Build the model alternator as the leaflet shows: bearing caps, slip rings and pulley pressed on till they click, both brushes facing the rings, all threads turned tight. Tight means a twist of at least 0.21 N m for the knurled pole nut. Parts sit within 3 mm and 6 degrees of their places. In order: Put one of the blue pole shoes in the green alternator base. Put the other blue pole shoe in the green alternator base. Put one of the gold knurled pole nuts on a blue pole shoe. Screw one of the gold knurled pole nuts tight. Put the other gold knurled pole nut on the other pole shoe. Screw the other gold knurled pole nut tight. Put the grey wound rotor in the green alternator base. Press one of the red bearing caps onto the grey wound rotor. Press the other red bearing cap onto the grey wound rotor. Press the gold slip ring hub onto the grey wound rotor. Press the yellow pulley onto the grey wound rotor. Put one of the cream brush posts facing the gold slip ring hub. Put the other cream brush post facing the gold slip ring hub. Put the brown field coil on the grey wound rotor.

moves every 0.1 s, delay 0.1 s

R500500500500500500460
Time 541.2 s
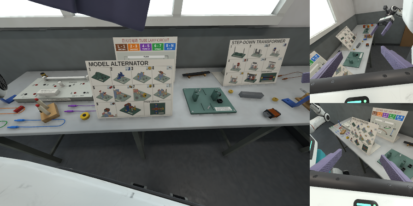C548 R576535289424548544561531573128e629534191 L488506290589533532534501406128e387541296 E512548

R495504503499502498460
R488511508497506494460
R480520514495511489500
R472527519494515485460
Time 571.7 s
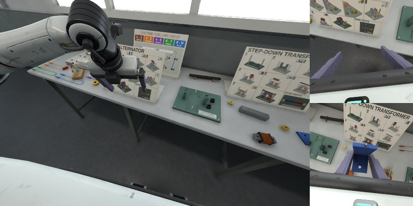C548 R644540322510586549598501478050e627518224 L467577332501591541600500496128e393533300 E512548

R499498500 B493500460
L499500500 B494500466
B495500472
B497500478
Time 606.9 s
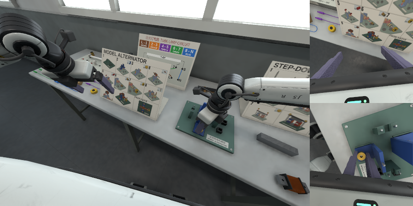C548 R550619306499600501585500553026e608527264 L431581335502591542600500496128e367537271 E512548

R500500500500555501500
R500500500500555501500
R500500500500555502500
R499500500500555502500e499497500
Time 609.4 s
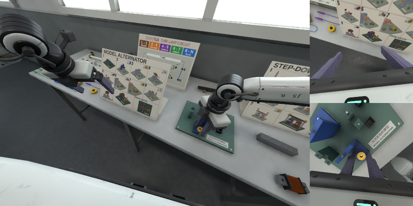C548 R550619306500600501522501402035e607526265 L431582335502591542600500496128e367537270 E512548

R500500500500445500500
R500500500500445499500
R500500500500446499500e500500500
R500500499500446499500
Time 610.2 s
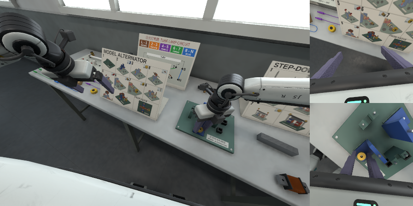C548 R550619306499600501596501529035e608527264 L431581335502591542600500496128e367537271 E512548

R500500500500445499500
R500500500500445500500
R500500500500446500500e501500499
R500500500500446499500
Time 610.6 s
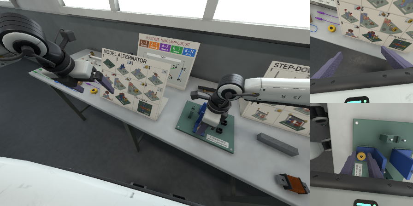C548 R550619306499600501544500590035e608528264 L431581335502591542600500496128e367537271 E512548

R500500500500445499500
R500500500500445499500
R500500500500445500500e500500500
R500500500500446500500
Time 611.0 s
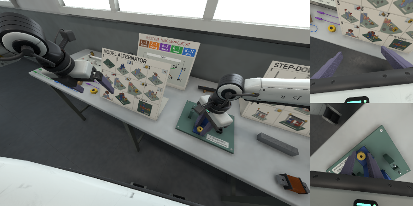C548 R550619306500600501474499597035e609529264 L431581335502591541600500496128e367537271 E512548

R500500500500446499500
R500500500500445499500
R500500500500445499500e500499500
R501500500500446499500
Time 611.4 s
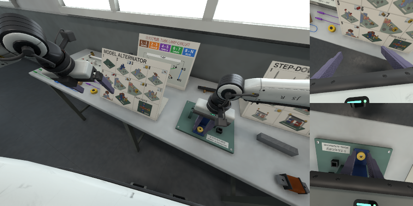C548 R550619306499600501407499537035e609529264 L431582335502591541600500496128e367537271 E512548

R500500500500446499500
R500500500500445499500
R500500500500445500500e501499499
R500500500500458500500
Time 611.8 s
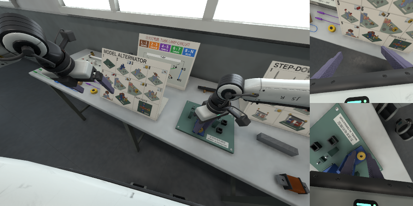C548 R550619306499600501410500457035e609530264 L431581335502591541600500496128e367537271 E512548

R500500501500480500500
hold
hold
hold
R500500500500500500488
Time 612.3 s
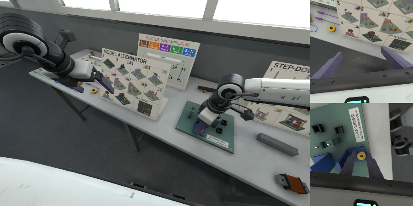C548 R550619306499600501425500434035e609530264 L431582335502591542600500496128e367537271 E512548

hold
hold
hold
R500500500500512500500
R500500500500534500496
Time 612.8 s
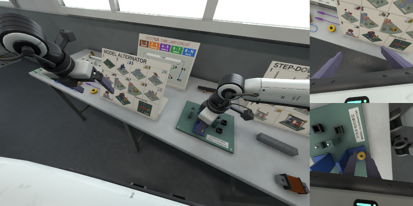C548 R550619306499600501425500434027e609530264 L431582335502591542600500496128e367537271 E512548

R500500500500550500500
R500500500500554500500e500498500
R500500499500554501500
R500500499500555501500
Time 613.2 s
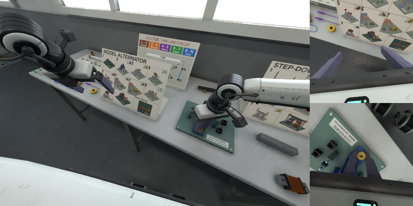C548 R550619306500600501400500492027e609529264 L431582335502591541600500496128e367537271 E512548

R499500499500555501500e498497501
R499500500500555501500
R499500500500555502500
R499500500500554502500
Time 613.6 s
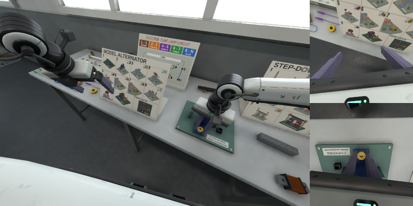C548 R550619306500600501426500568027e608528264 L431581335502591541600500496128e367537271 E512548

R499500500500554501500e500498500
R499500500501555501500
R499500500501555501500
R499500500500555501500e501498499
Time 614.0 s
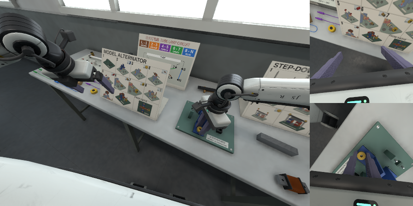C548 R550619306500600500489500599027e608528264 L431581335502591542600500496128e367537271 E512548

R499500501500555501500
R499500501501554501500
R499500501501554501500e499497500
R499500501501555501500
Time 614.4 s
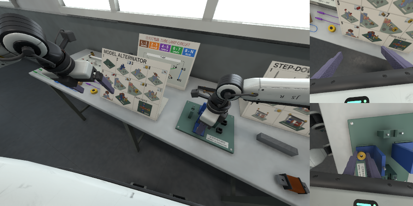C548 R550620306500600500573500569027e608528264 L431582335502591542600500496128e367538271 E512548

R499500501501555501500
R499500501501555501500
R499500501500555501500e500497500
R500500501500555502500
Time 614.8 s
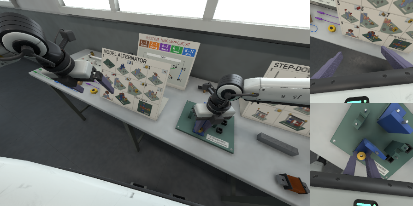C548 R550619306500600501600500493027e608527264 L431581335502591542600500496128e367537271 E512548

R500500501501555501500
R500500501501555501505e499497500
R500500501500554501500
R500500501500554501500
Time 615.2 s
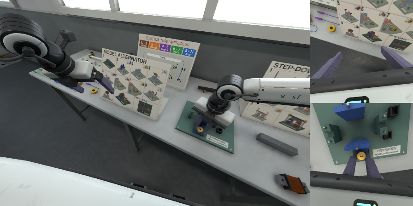C548 R550620306500600501562501422027e608526265 L431582335502591542600500496128e367538271 E512548

R500500501500555501500
R500500501500555501500e499497500
R500500500500543501500
R500500500500521500500
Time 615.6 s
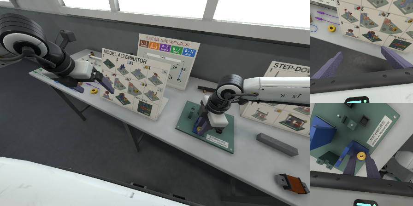C548 R550620306499600501485500401027e607525265 L431582335502591542600500496128e367537271 E512548

hold
hold
R500500500500500500510
R500500500500500500509
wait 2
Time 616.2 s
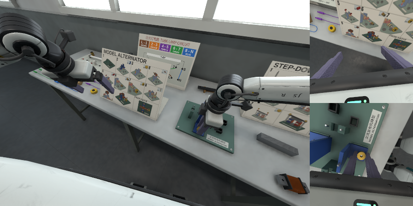C548 R550620306499600501467500406027e607525265 L431581335502591542600500496128e367537271 E512548

hold
hold
R501500500500496500500
R501500500500477500500
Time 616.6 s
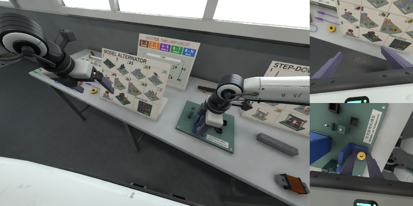C548 R550620306499600501468500405036e607525265 L431581335502591542600500496128e367537271 E512548

R500501500500457499500
R500500500501447499500
R499500500501445500500e501500499
R500500500500445500500
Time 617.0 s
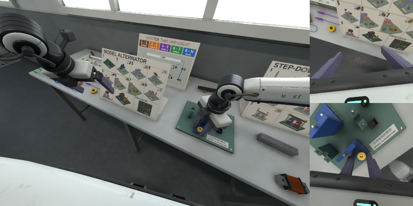C549 R550619306499600501531501405036e608526264 L431581335502591541600500496128e367537271 E512548

R500500500500445499500
R500500500500446499500
R500500500500446499500e500500500
R500500500500446499500
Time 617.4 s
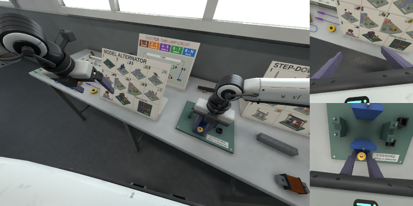C548 R550620306499600501591501458036e608527264 L431582335502591541600500496128e367537271 E512548

R500500500500445499500
R500500500500445500500
R500500500500446500500e501500499
R500500500500446499500
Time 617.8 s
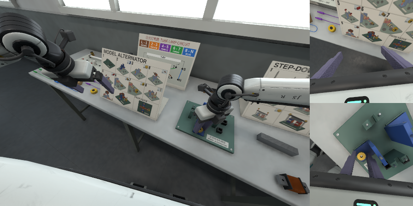C548 R550619306499600501593500538036e608528264 L431581335502591541600500496128e367537271 E512548

R499500500500445499500
R500500500500445500500
R501500500500446500500e501500499
R500500500500446499500
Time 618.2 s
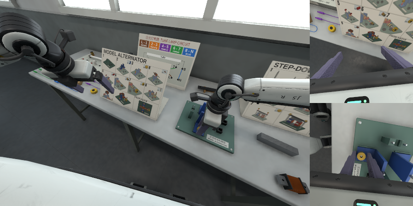C548 R550619306499600501535499594036e608528264 L431581335502591542600500496128e367537271 E512548

R499500500500445499500
R500501500500445499500
R501500500500445500500e501500499
R500500500500446500500
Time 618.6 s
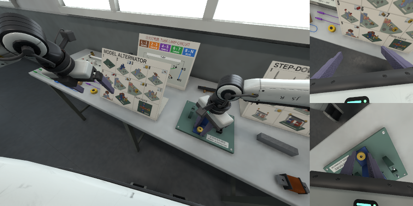C548 R550620306500600501455499589036e609529264 L431581335502591541600500496128e367537271 E512548

R500500500500446499500
R500500500500445499500
R500500500500445499500e500499500
R500500500500446499500
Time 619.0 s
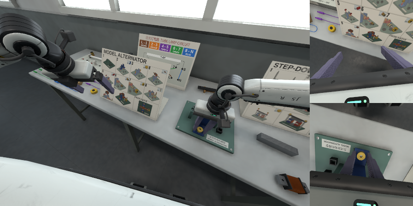C548 R550620306499600501404499528036e609530264 L431582335502591541600500496128e367537271 E512548

R500500500500446499500
R500500500500445499500
R500500500500449499500e500499500
R500500500500468500500
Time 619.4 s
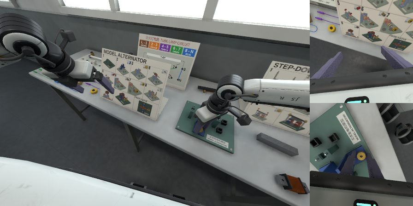C548 R550620306499600501414500449036e609530264 L431582335502591541600500496128e367537271 E512548

hold
hold
hold
R500500500500500500488
hold
